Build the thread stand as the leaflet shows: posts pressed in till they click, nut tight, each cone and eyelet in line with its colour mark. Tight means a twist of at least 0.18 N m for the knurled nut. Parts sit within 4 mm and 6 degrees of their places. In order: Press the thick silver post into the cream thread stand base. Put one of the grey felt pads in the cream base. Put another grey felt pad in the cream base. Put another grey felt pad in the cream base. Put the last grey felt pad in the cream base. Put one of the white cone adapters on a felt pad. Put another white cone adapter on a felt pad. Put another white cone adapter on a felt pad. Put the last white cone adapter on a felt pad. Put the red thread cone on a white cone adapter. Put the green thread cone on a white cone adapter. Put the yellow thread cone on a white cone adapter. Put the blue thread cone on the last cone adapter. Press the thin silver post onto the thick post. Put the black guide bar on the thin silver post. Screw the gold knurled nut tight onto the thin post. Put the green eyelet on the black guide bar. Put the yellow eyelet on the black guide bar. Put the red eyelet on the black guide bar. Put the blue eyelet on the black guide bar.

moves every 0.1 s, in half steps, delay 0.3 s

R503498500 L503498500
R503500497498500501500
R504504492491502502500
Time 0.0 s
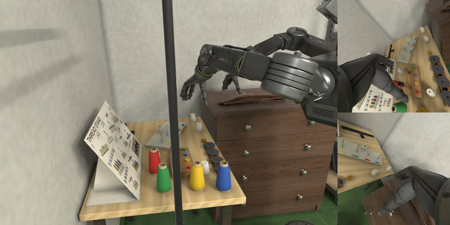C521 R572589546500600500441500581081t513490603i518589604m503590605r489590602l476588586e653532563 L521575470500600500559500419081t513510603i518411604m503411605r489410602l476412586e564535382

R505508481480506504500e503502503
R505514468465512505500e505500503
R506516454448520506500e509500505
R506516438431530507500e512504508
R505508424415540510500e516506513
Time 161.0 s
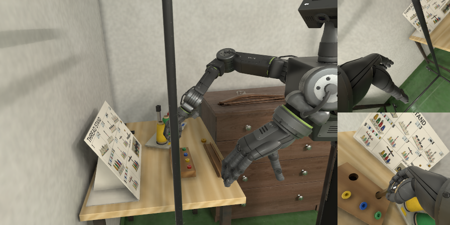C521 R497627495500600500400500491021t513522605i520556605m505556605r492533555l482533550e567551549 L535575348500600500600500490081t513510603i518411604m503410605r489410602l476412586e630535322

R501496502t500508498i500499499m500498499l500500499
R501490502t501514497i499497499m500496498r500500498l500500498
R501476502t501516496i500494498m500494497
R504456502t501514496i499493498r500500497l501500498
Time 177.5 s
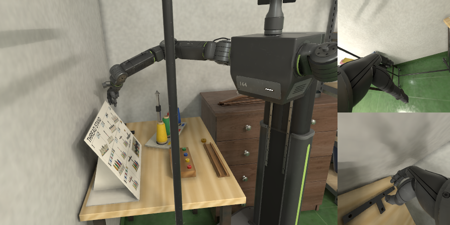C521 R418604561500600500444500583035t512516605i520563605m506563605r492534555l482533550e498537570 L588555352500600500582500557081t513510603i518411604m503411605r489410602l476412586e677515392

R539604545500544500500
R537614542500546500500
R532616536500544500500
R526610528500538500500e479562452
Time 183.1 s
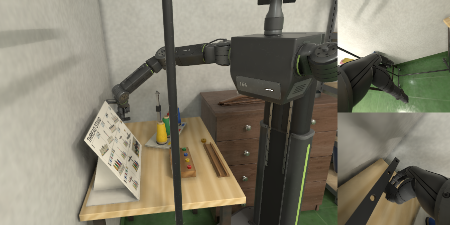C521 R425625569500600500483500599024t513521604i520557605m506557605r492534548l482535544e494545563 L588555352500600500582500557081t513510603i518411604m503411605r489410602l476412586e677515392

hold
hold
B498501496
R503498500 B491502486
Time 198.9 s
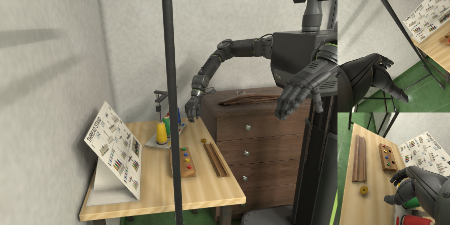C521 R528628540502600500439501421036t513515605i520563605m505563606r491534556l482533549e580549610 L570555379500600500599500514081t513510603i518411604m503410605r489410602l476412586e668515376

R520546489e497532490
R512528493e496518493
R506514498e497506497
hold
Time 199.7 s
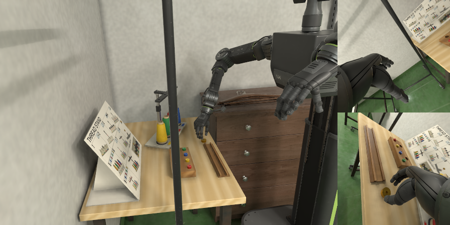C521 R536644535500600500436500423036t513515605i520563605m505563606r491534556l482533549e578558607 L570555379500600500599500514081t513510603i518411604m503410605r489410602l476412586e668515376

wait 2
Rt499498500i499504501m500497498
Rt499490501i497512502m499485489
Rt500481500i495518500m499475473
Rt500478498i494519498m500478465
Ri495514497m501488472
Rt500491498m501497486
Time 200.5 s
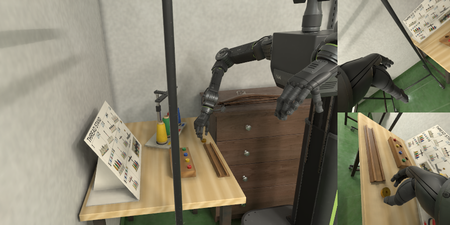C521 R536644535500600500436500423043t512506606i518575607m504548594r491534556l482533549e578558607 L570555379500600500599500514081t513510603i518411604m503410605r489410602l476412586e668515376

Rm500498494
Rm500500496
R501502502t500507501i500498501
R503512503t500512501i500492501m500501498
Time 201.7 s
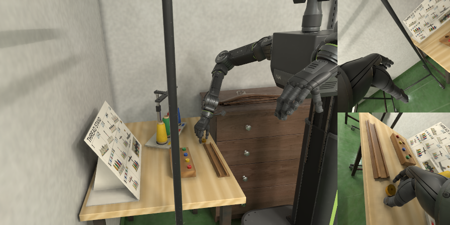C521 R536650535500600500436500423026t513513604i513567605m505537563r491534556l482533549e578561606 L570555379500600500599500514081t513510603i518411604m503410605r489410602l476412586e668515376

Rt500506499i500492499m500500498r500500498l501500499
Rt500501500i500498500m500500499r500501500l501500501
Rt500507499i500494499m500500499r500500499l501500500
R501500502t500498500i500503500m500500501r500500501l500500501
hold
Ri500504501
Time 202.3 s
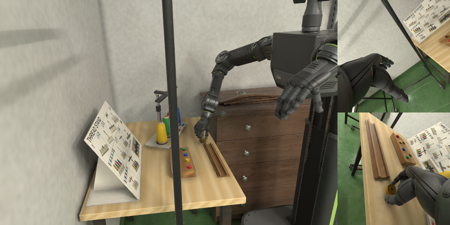C521 R536650535500600500436500423017t513518604i513560605m505536561r492534555l482533550e578561606 L570555379500600500599500514081t513510603i518411604m503410605r489410602l476412586e668515376

R500500500
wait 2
R501498502
Rt500505501i500494500
hold
Rt500505500i500494500
Rt500505500i500494500
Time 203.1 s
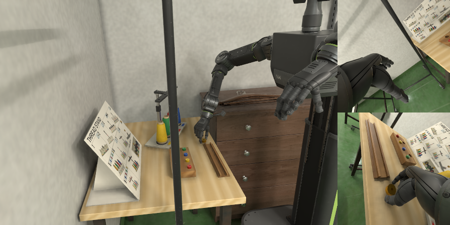C521 R536651535500600500436500423023t513515604i513564606m505536562r492534556l482533550e578561606 L570555379500600500599500514081t513510603i518411604m503411605r489410602l476412586e668515376

Rt500506500i500494500
Rt500502499i500497499
Rt501506498i501493498m500500499r500500499l500500499
Rt501511497i502489497m500500497r500500497l500500498
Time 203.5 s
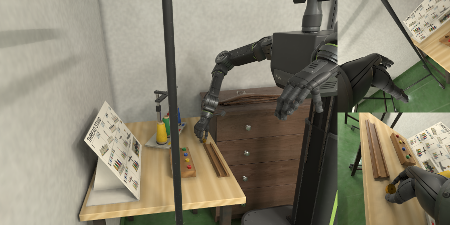C521 R536651535500600500436500423014t513520605i513557606m505536562r492534556l482533550e578561606 L570555379500600500599500514081t513510603i518411604m503410605r489410602l476412586e668515376

Rt501513497i501488497l501500498
Rt501513497m500500497l501500498
R503494500m500500497r500500498l501501498
R503488500i502488497r500500498
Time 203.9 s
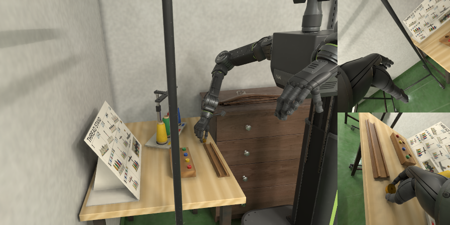C521 R536651535500600500436500423013t513521604i513556605m505537560r492534554l482533549e578561606 L570555379500600500599500514081t513510603i518411604m503410605r489410602l476412586e668515376

R501472502m500500497r500500498l500500498
R500452500500502500500
R500426500i502488496m500500498r500500498l500500498
R501402502m500500498r500500498
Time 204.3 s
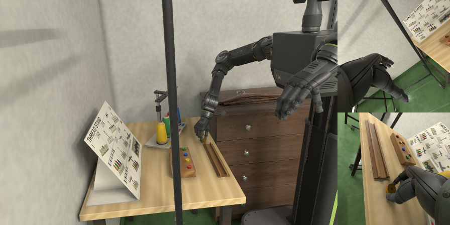C521 R536649535500600500436500423012t513521604i513556606m505537557r492534552l482534546e578560606 L570555379500600500599500514081t513510603i518411604m503410605r489410602l476412586e668515376

R501384502500502500500
R503370500500502500500m500501498r500501498l500501498
R500364500500502500500
R496362501500502500500
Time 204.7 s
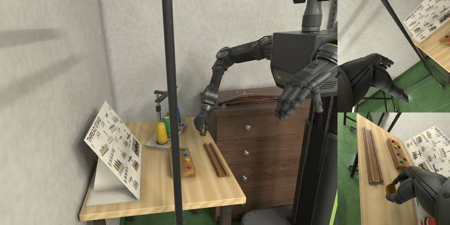C521 R535636535500600500435500424012t512521604i513555605m505537554r492534549l482534544e581553610 L570555379500600500599499514081t513510603i518411604m503410605r489410602l476412586e668515376

R483364504500502500500
R467372507500502500500
R446384513499504498500r500501499e494464499
R425400522e482468494
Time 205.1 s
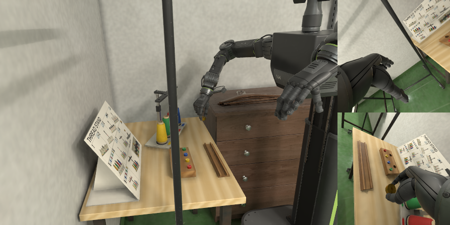C521 R535613535499600500434500425013t512521604i513555605m505538553r492534548l482535543e586545614 L570555379500600500599500514081t513510603i518411604m503410605r489410602l476412586e668515376

R408418533e477474485
R397434545500502500500e472480482
R390448559500504500500
R388458568
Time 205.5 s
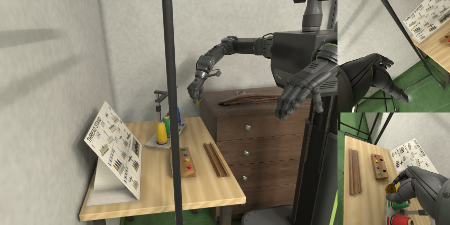C521 R525594538500600500433500426013t512521604i513555605m505538553r492535547l482535543e584539614 L570555379500600500599499514081t513510603i518411604m503411605r489410602l476412586e668515376

R387464574501504502500
R387466577
R391474576500504503500
R398480571
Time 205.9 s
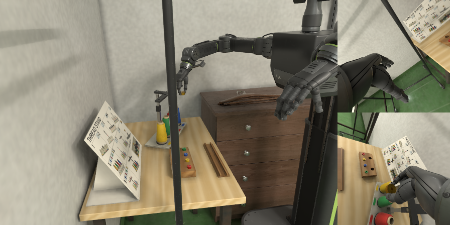C521 R506586548501600500432501427013t512521604i513555605m505538553r492535547l482535543e578537610 L570555379500600500599500514081t513510603i518411604m503410605r489410602l476412586e668515376

R410490561501504502500
R427500549
R447506536t503513497i501489497r499501500e464500462
R466508522503502503500
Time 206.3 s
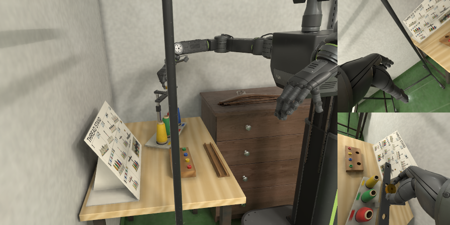C521 R487581560501600499430500428013t512521604i513555605m505538553r492535547l482535543e570537603 L570555379500600500599500514081t513510603i518411604m503411605r489410602l476412586e668515376

R482506512
hold
R500502503
hold
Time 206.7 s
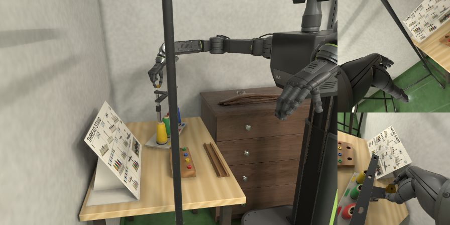C521 R477582566501600500430500429013t514521604i513555605m505538553r491536547l482535543e565538598 L570555379500600500599500514081t513510603i518411604m503410605r489410602l476412586e668515376

hold
hold
hold
hold
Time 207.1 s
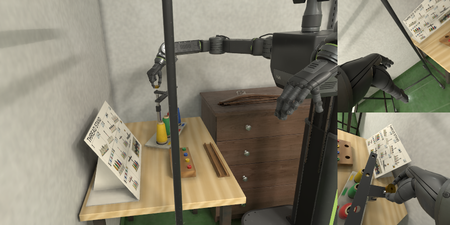C521 R477583566500600500429500429013t514521604i513555605m505538553r491536547l482535543e565538598 L570555379500600500599500514081t513510603i518411604m503410605r489410602l476412586e668515376

Rt500513497
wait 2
R501500502499500498500
hold
R501504502500500497500
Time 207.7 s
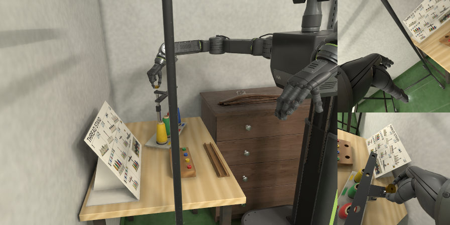C521 R477583566500600500429500429013t512521604i513556605m505538553r491536547l482535543e565538598 L570555379500600500599500514081t513510603i518411604m503410605r489410602l476412586e668515376

R503506500
R504510502
R504512502
R503514500
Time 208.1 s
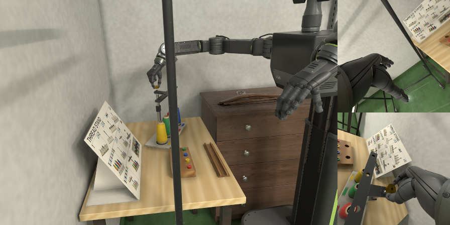C521 R477583566501600500430501429013t512521604i513556605m505538553r491536547l482535543e564538597 L570555379500600500599500514081t513510603i518411604m503410605r489410602l476412586e668515376

R503512500498506501500
R501508502498530501500
R501504502500556500500
R501500502500576500500
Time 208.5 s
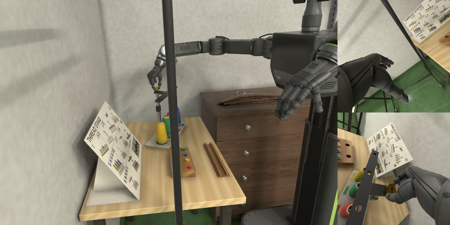C521 R477586566501600500429501430013t512521604i513555605m505538553r491536547l482535543e564539598 L570555379500600500599500514081t513510603i518411604m503410605r489410602l476412586e668515376

R503500500500584500500
R502500499498588501500e507470505
R500498500498584501500
R500498500498560501500
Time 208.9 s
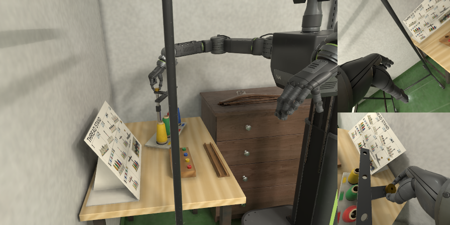C521 R477586566502600500408502461012t512522604i513555605m505538553r491536547l482535543e568537601 L570555379500600500599500514081t513510603i518411604m503410605r489410602l476412586e668515376

R500498500500532503500t504513497
hold
hold
hold
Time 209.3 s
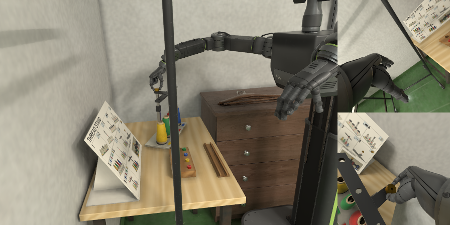C521 R477586566501600499400501499013t511521604i513555605m505538553r491536547l482535543e568533601 L570555379500600500599500514081t513510603i518411604m503410605r489410602l476412586e668515376

hold
Rt502507499i501495499
R503500500499500498500t499500500i500501500
Rt500499500
R500500500t500499500i500502500
R490496500503500500500t501498500i500502500
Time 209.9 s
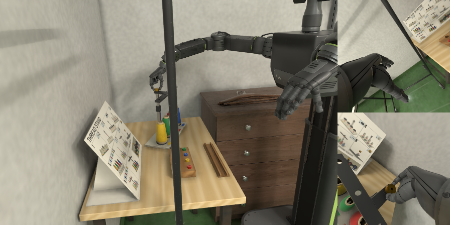C521 R477586566500600499400500500013t511521605i513555605m505538553r491536547l482535543e567533601 L570555379500600500599500514081t513510603i518411604m503411605r489410602l476412586e668515376

R482494500504498502500t501498500i500503500
R480494488503492503500t501493499i500508500m500499503r500498502l500499503
R482496478501486502500m500499506r501497503
R480498475500480500500t502499499m500498506r500500504l501498505
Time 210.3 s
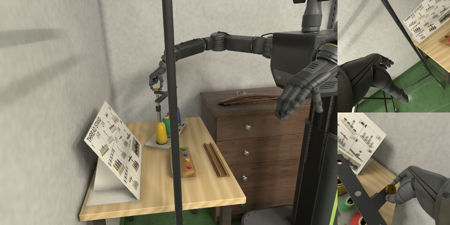C521 R476586566501600499400501500019t511516605i513558605m505538553r491536547l482535543e566533600 L570555379500600500599500514081t513510603i518411604m503410605r489410602l476412586e668515376

R477500478500476500500t502503500m500500505r500500503l500500503
R474500487500476500500t503507500m500500504r500500502l500500503
R473498499500476500500t501510500r500500502
R477500513500478500500t499512500r500500502
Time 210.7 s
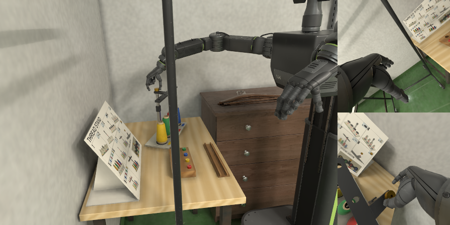C521 R473586563501600500400501491033t512505604i513565605m505536559r492534551l482533547e563534596 L570555379500600500599500514081t513510603i518411604m503410605r489410602l476412586e668515376

R484500521498476501500t496512500l501500501
R496500529500476503500t493509499r500500502
R508500532500476503500t492504499
R521500526501476502500t492500500l500499501
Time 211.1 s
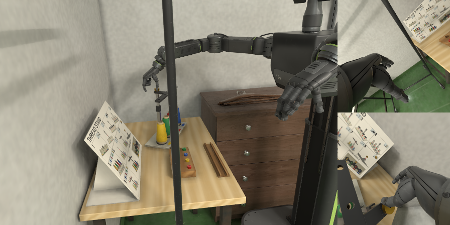C521 R468586562501600500403501478027t519512604i513565605m505536562r492534553l481534549e561535593 L570555379500600500599500514081t513510603i518411604m503410605r489410602l476412586e668515376

R530500517500476500500t494496501r500500501
R535502505500476500500t495492501
R536502494500476500500t498489501
R532502482500476500500t501487502
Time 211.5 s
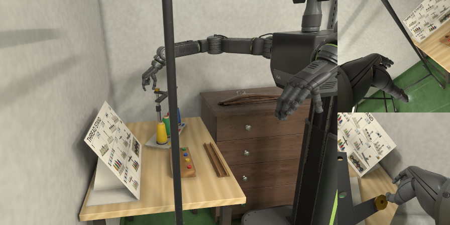C521 R469585566500600501407500464015t512523603i513565605m505536562r492534555l482533550e563537596 L570555379500600500599500514081t513510603i518411604m503410605r489410602l476412586e668515376

R526500471499476498500t505488502
R515498465499476498500t508492501e492500491
R504498463499476498500t510497501e485498481
R489500468500476500500t509501501
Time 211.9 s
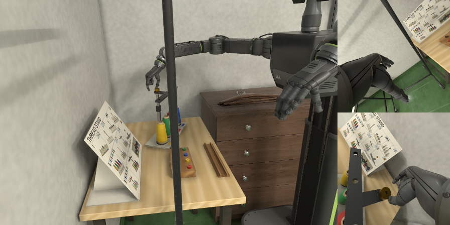C521 R474586566500600501413500452025t504513604i513565605m505536562r492534555l482533550e565538599 L570555380500600500599500514081t513510603i518411604m503410605r489410602l476412586e668515376

R481500474500476500500t508506500
R477500488500478500500t505509500
R476500499500478500500t501513500
R479500512500476500500t497512500
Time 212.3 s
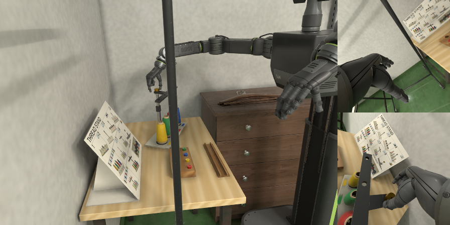C521 R474586560500600500420500440037t514501605i513565605m505536562r492534555l482533550e562538595 L570555379500600500599500514081t513510603i518411604m503410605r489410602l476412586e668515376

R486500521498476501500t495511500
R498502530498476501500t492506500
R511502532500476500500t491501500
R523502528500476500500t490496500
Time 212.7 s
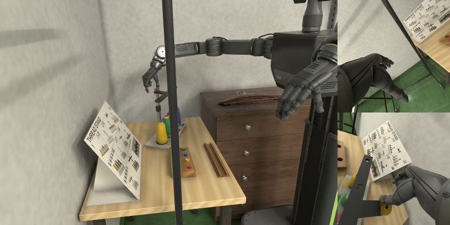C521 R470585559500600500429501429024t524515604i513565605m505536562r492534555l482533550e557540589 L571555379500600500599500514081t513510603i518411604m503410605r489410602l476412586e668515376

R532502520500476500500t488491501
R537502511500476500500t491485502
R541502500500476500500t495481502
R537502488500476500500t501479502
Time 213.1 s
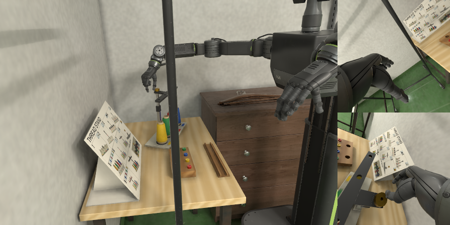C521 R472586563500600500441500419010t511528602i513565605m505536562r492534555l482533550e557541589 L570555379501600500599499514081t513510603i518411604m503410605r489410602l476412586e668515376

R531502478500478500500t508481502
R517498470500484500500t512490502
R502498467t510498501
R487500475t508503501
